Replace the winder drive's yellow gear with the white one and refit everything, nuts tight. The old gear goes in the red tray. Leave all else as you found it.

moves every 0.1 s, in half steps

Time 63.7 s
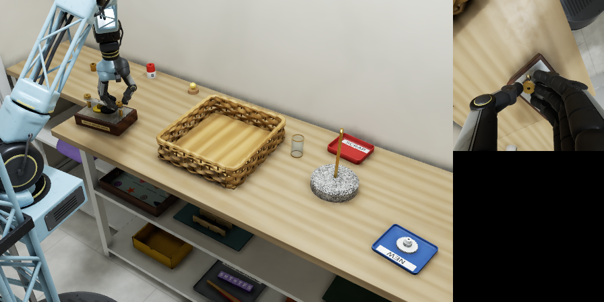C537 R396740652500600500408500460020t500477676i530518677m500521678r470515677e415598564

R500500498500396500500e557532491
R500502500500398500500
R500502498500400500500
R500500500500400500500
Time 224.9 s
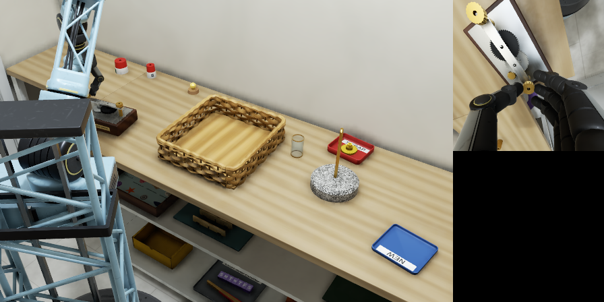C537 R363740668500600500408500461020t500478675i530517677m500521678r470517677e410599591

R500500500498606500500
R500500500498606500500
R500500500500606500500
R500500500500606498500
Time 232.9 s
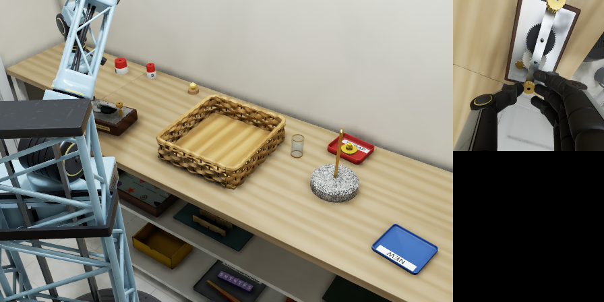C537 R363740669500600500467500406019t500479675i530517677m500521678r470516677e417602593

R500500500500602500500
R500500498498604500500
R498500498500604500500t500507498i500499500e459482490
R498500500500602500500
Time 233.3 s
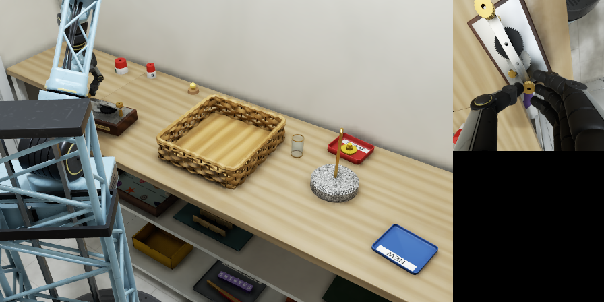C537 R363740668500600500413500451019t500479675i530516676m500521678r470515677e408598591

R500500500500602500500
R498500500500602500500
R498500500500604500500
R498500500500604500500
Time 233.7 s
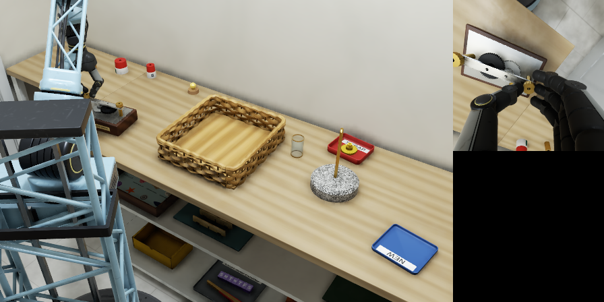C537 R363740668500600500402500521019t500479675i530516676m500521678r470515677e399595589

R500500500500604500500
R500500500500602500500
R498500502498602500500
R498500502498602500500
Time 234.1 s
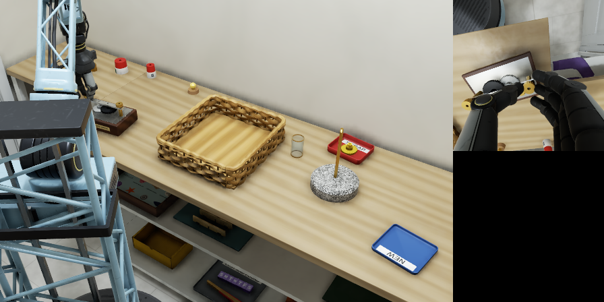C537 R363740668499600499440500580019t500479676i530516676m500521678r470515677e390593588

R498500502500604500500
R500500500500604498500t500508497
R500500502500602498500m500493498
R500500502500602500500r500499500
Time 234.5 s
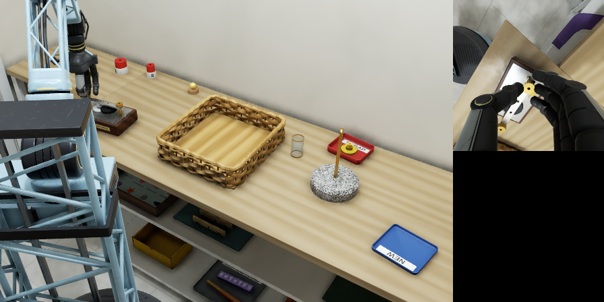C537 R363740668500600499499501600019t500479676i530516676m500521678r470515677e381592586

R500500502500602500500
R500500502500604500500
R500500502500604498500
R502500500500604498500
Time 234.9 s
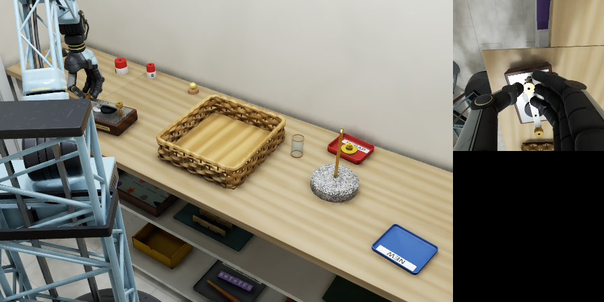C537 R363740668500600499572501570019t500479675i530516676m500521678r470515676e372592585

R502500500500602498500
R502500500500602500500
R502500500500602500500
R502500500500604500500m500492498
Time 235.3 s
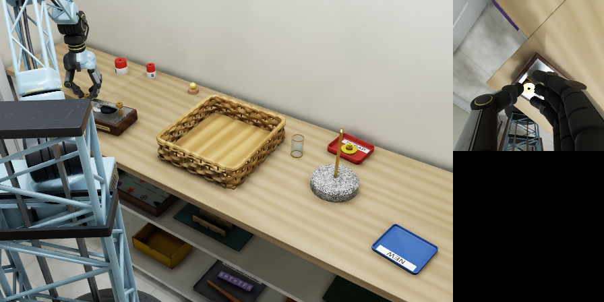C537 R363740668499600500600501505019t500479675i530516676m500521678r470515676e364592584

R502500500500604498500
R502500500500604498500
R502500500500602498500
R502500500500602500500e462510497
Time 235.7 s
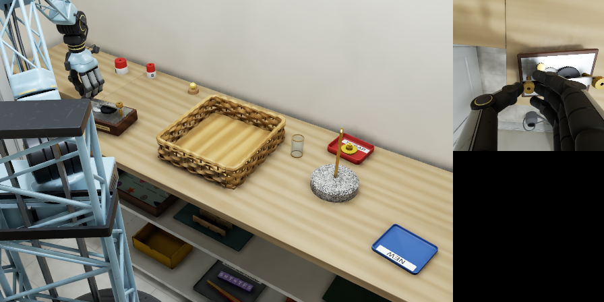C537 R363740669500600500578500438019t500479675i530516676m500521679r470514676e354594583

R502500500500602500500
R502500498500604500500
R500500498500604500500
R500500498498600500500t500506498m500494498
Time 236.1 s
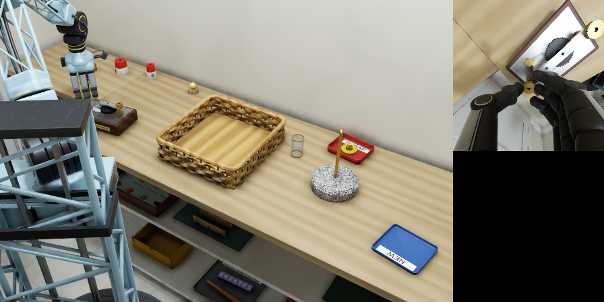C537 R363740669499600500518500402019t500479675i530516676m500521679r470514676e346596582

R500500498498580500500t500502499m500498499e450520496
R500500498500556498500t500499500m500501500e448522495
R500500498500528498500i500501500r500501500
R500500500500510500500i500502500m500501500r500502500
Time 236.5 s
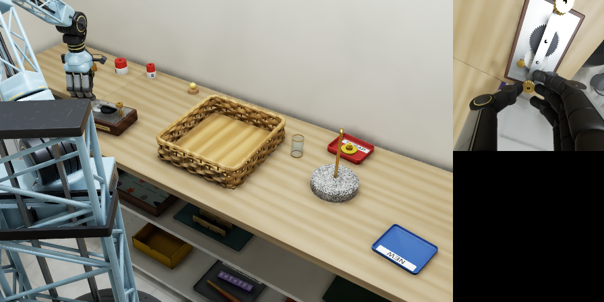C537 R363740668500600500483500401022t500477676i530516677m500522679r470515676e337600581

Rt500499500m500501500
R502500500500500500500t500498500i500504500m500503500r500504500
Rt500495500i500506501m500505500r500507501
Rt500495500i500507501m500503499r500508501
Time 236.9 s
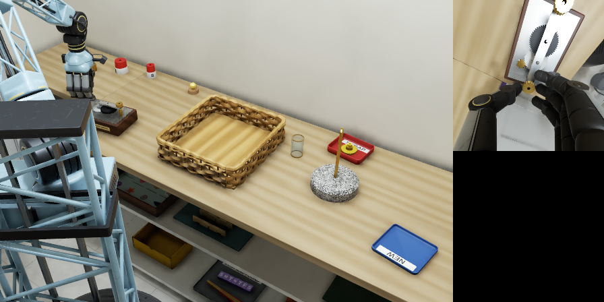C537 R363740669500600500483500401026t500475676i530519677m500525679r470518677e337600581

Rt500497500
R500502500500484500500i500504501r500504501
R500502500500448500500
R500500500500414500500
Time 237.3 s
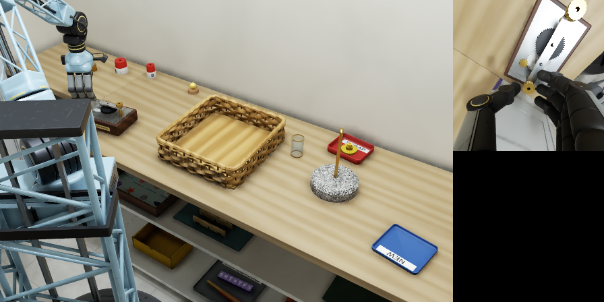C537 R363740669500600500497500400030t500472676i530525678m500526678r470524678e339599581

R500498500500400500500r500501500
R500498500500398500500
R500500500500396500500m500499500
R500500500500396502500
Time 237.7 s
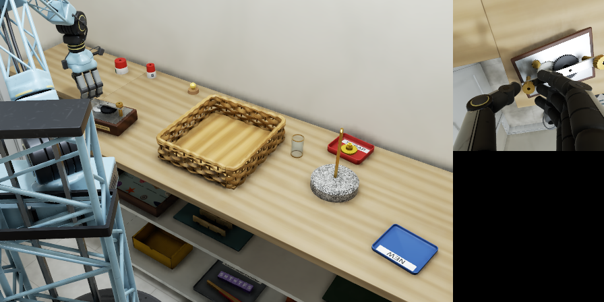C537 R363740669500600500570500429030t500472676i530525678m500526678r470525678e348596582

R500500498500398502500
R502500498500398500500
R500500500500396500500
R500500500500396500500
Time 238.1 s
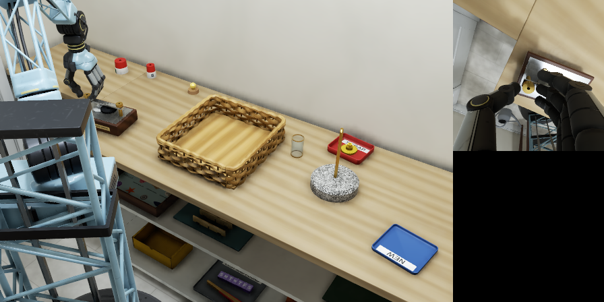C537 R363740669500600500600500493030t500472676i530525678m500525678r470525678e357593583

R502502500500398502500
R500500500500398502500
R500500500500398502500
R500500500500398500500
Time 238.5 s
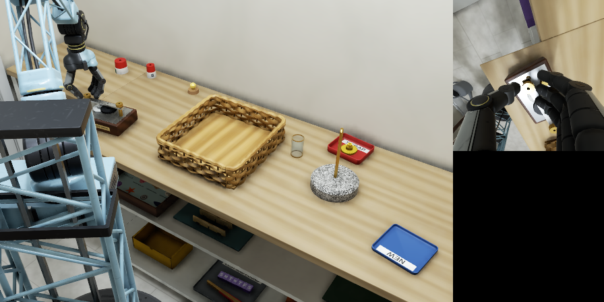C537 R363740668500600500580500560030t500472676i530525678m500525678r470525678e366592584

R500500500500398500500
R500500500500396500500
R500500500500396502500
R502500500500398502500
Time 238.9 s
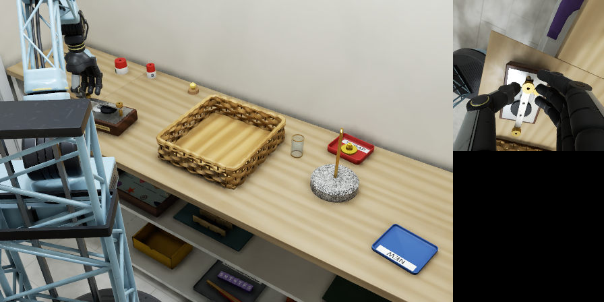C537 R363740669500600500520500598030t500472676i530525678m500525678r470525678e374592585

R500500500500398500500
R500500498500398500500
R500502498500398500500
R502500500500398502500
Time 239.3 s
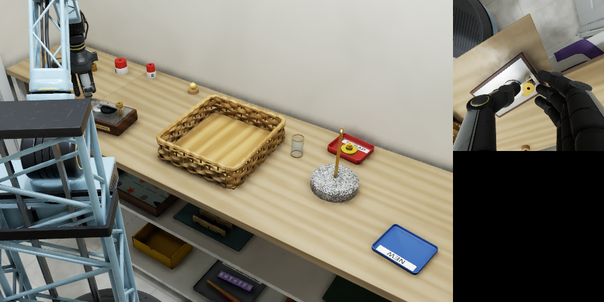C537 R363740668500600500459500591030t500472676i530525678m500525678r470525678e383592586

R500500500500396502500
R500500500500396500500
R500502500500398500500
R500502500500396500500
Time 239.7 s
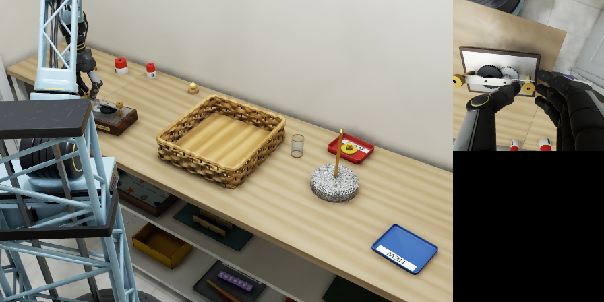C537 R363740668500600500405500532030t500472676i530525678m500525678r470525678e392593588

R500500500500394500500
R500500500500394500500
R500500500500396500500
R502502500500398502500
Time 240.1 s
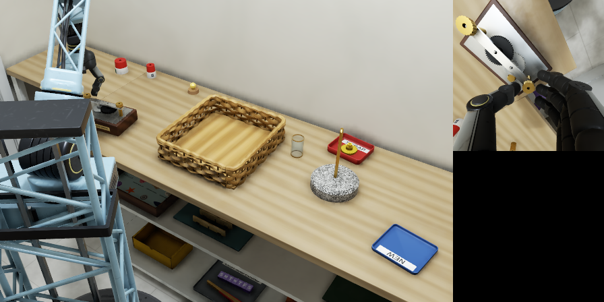C537 R363740669500600500408500460030t500472676i530525678m500525678r470525678e401596590

R500500498500398502500
R500500500500398500500
R500500500500396500500
R500502500500400500500t500501500i500499500m500499500r500499500
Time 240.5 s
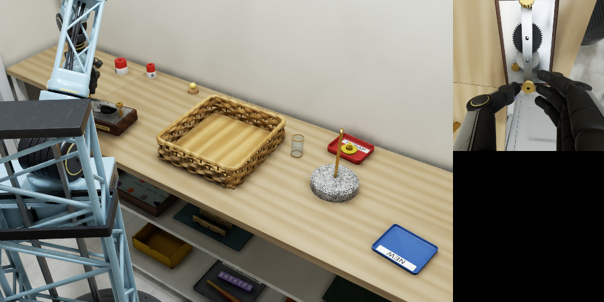C537 R363740668500600499457499410030t500472676i530525678m500525678r470525678e410599591

R502500500502420502500t500505500i500495500m500496500r500496500
R500500500500444500500m500495500
R500500500500470500500t500505500i500495500r500495500
Rt500505500i500495500m500495500r500495500
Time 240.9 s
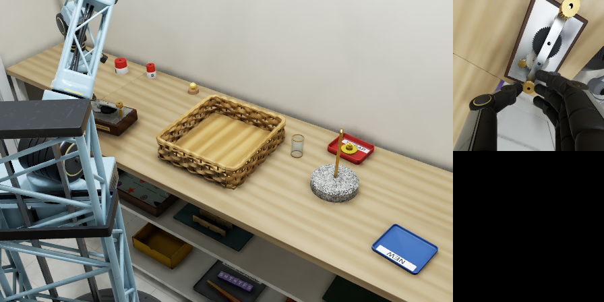C537 R363740668500600500491500400021t500477676i530520678m500522678r470521678e416602593

Rt500505500i500496500m500501500
Rt500501500i500500499m500499500r500501500
Rt500504498i500500499m500497499r500500499
R498502498500518500500t500507497i500498499m500495498r500499499
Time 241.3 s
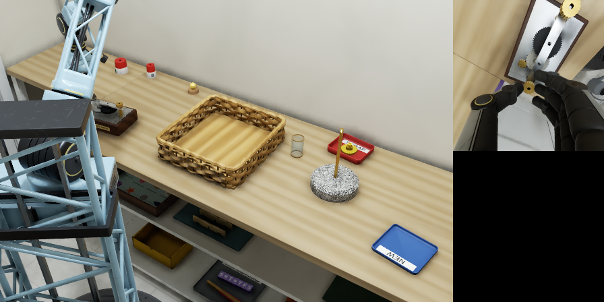C537 R363740669500600500490500400020t500478676i530518677m500522678r470519677e416602592

R498502498500556500500t500508497m500494498r500497499
R498500500500588500500t500508497i500497499
R500500498500602500500r500498500
R500500500500606500500
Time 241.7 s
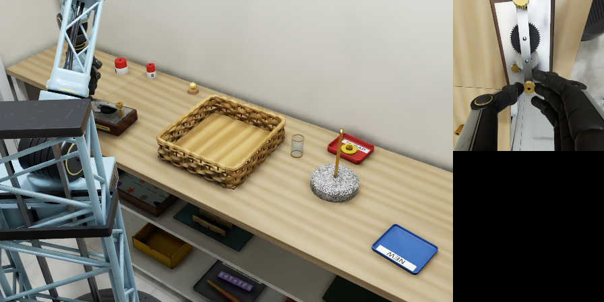C537 R363740669500600500444500417019t500479675i530516676m500521678r470517677e409599591

R500500500498606500500i500499500r500499500
R498500500498604500500m500494499
R498500500500602500500
R498500500500604500500
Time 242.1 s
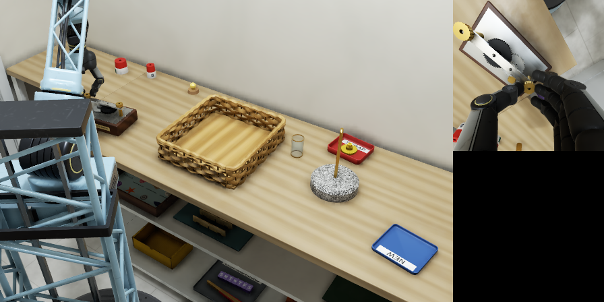C537 R364740668499600500401499484019t500479675i530515676m500521678r470516677e400595589

R498500500500604500500m500493498
R498500502500604500500r500499500
R498500500500602498500
R500500502500602498500
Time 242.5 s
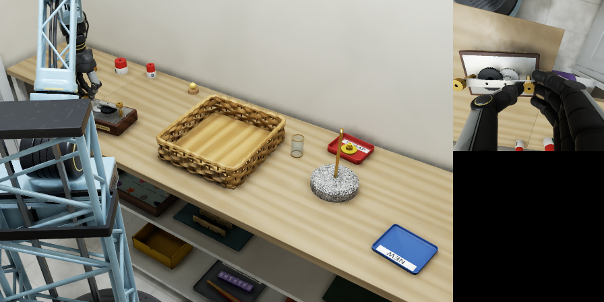C537 R363740668500600500415500553019t500479675i530515676m500521678r470516677e390593588

R500500502500604500500
R500500502500604500500
R500500502500604500500
R500500502500602500500
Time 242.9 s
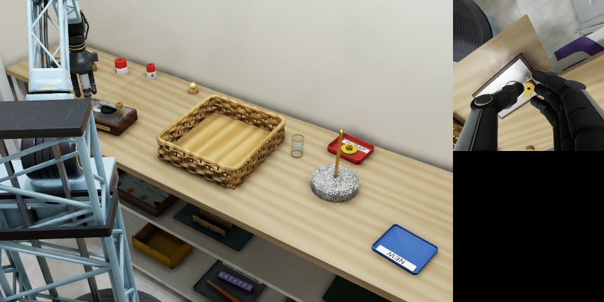C537 R363740668500600500472500596019t500479675i530515676m500521678r470515677e382592586

R500500502500602500500
R500500502500604500500
R500500502500604498500
R502500502500604498500
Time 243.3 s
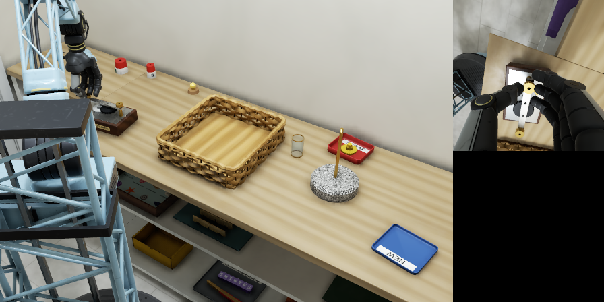C537 R363740668499600500534500594019t500479675i530515676m500521678r470515677e373592585

R502500502500602500500e464502497
R502500502500602500500
R502500500500604500500
R502500500500604498500
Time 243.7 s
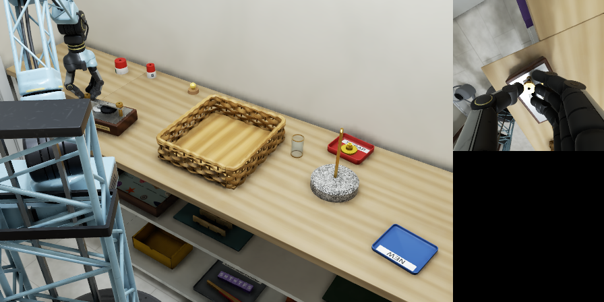C537 R363740668499600500592501540019t500479675i530515676m500521678r470515677e365592584

R502500500500604498500
R502500500500602500500
R502500500500602500500
R502500500500602500500m500493498
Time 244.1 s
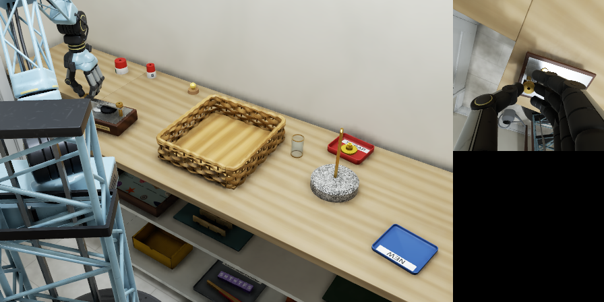C537 R363740669499600500598501479019t500479675i530515676m500521678r470515677e356593583

R502500500500604500500
R502500498500604500500
R502500498498604498500
R500502498498602498500
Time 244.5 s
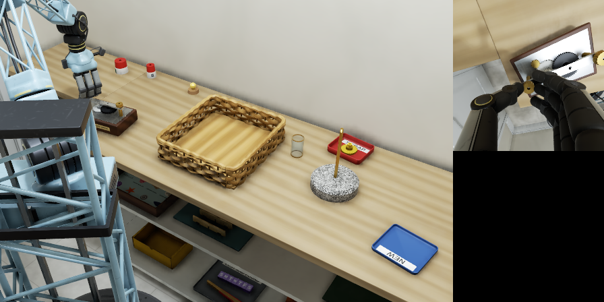C537 R363740669500600500551500414019t500479675i530515676m500521678r470515677e347596582

R500500498500602500500
R500500498500600500500t500506498m500494498
R500500498500582500500t500502499m500498499
R500502500498556498500t500499500m500501500e452524496
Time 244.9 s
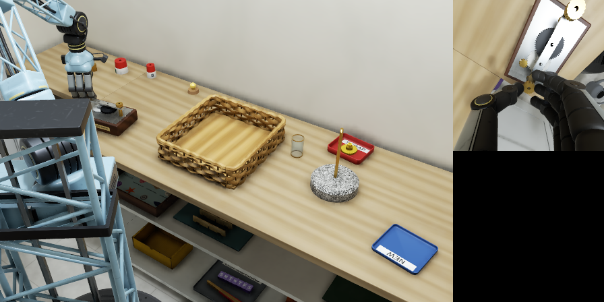C537 R363740669499600500491500400020t500478675i530515676m500522678r470515677e338600581

R500500498500528500500i500501500r500501500
R498500500500510500500t500499500i500502500m500501500r500502500e478512498
Rt500499500m500501500e492504499
Rt500497500i500504500m500503500r500504500
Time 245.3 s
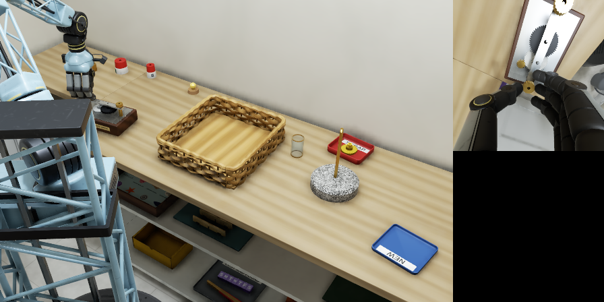C537 R363740669500600500483500401023t500477676i530516676m500523679r470517677e333602580

R500502500t500495500i500507501m500504500r500507501
Rt500495500i500507501m500503500r500507501
Rt500497500i500506501m500501500
R500502500i500504501r500503501
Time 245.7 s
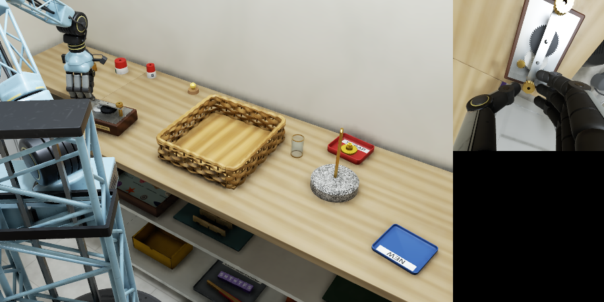C537 R363740669500600500483500401030t500472676i530524678m500526679r470524678e333602580

Rr500502500
hold
Rr500501500
Ri500501500
hold
R502500498500482500500
R502500498500444500500
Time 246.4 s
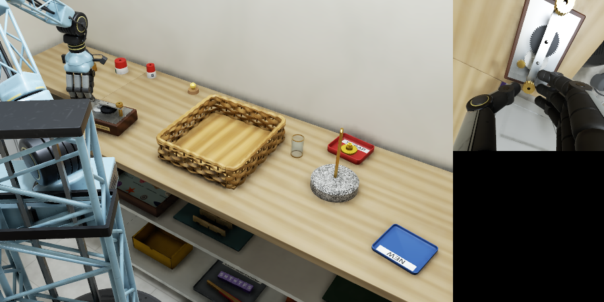C537 R363740668500600500487500401030t500472676i530525678m500526679r470525678e333602581

R502500500500412500500
R500500500500398500500
R500500500500398500500
R500500500500398500500
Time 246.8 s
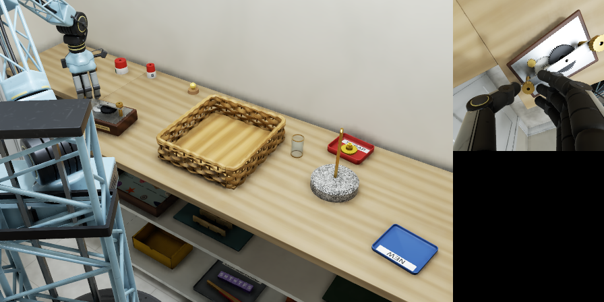C537 R363740668500600500550500413030t500472676i530526678m500526679r470525678e342598581

R500500500500398500500
R500500500500396500500
R500498500500396502500
R500500500500398502500
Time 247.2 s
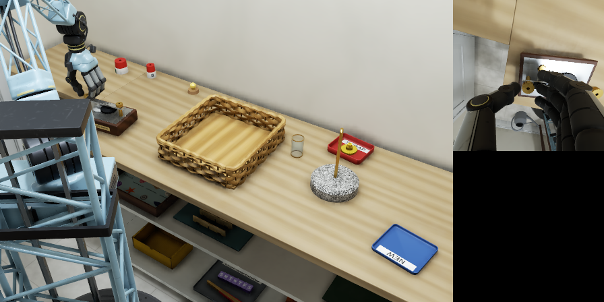C537 R363740668500600500595500468030t500472676i530526678m500526679r470525678e352595582

R500500500500398500500
R500500498500398500500
R500500498500396500500
R502502500500398502500
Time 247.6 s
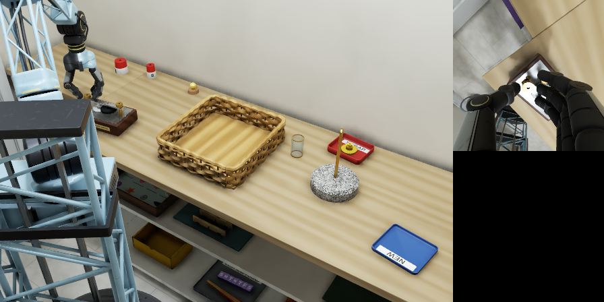C537 R363740668500600500592500539030t500472676i530526678m500526679r470525678e361593583

R500500500500398502500
R502498500500398500500
R500500500500396500500
R500500500500396500500
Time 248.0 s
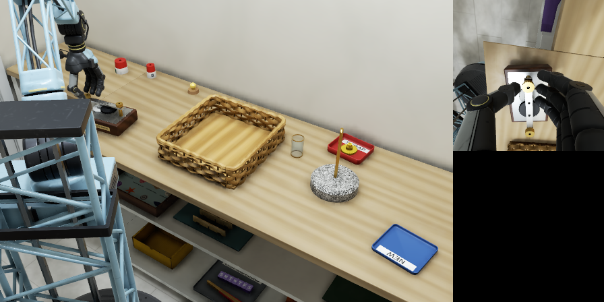C537 R364740668500600500552500586030t500472676i530526678m500526679r470525678e370592584

R500502500500398502500
R500500500500398502500
R500500500500398500500
R500500500500398500500
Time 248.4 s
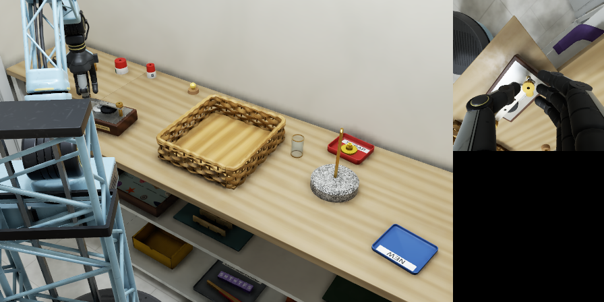C537 R363740668500600500482500598030t500472676i530526678m500526679r470525678e378592586

R500500498500398500500
R502502500500396500500
R502500500500396500500
R500500500500398500500
